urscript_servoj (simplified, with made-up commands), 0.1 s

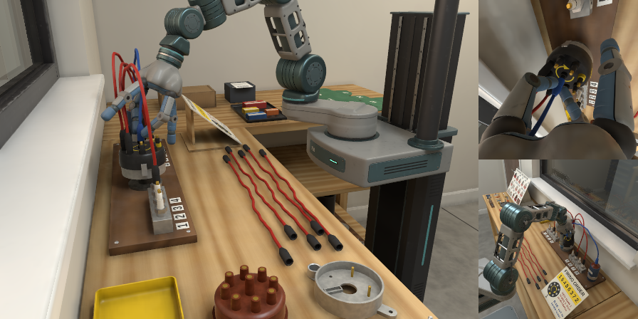R joints 52 -70 18 96 -3 35 -102, 658 35 1016, 48 19 -86, -50 86 -9, 9, tips 0 -13 157, 102 0 154, 0 15 158, -101 0 154. Torso joints 574. Base. Camera 755 963 1283, -32 -88 -36, -94 34 -2
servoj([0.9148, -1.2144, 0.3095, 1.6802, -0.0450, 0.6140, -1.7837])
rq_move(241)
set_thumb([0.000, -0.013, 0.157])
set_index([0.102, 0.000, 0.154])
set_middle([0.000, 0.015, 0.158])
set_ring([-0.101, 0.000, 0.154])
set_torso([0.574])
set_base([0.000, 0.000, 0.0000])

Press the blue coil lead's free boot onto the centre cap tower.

servoj([0.9143, -1.2125, 0.3158, 1.6814, -0.0460, 0.6063, -1.7848])
rq_move(255)
set_thumb([0.000, 0.000, 0.150])
set_index([0.101, 0.000, 0.154])
set_middle([0.000, -0.007, 0.145])
set_ring([-0.102, 0.000, 0.154])
set_base([0.000, 0.000, -0.0002])
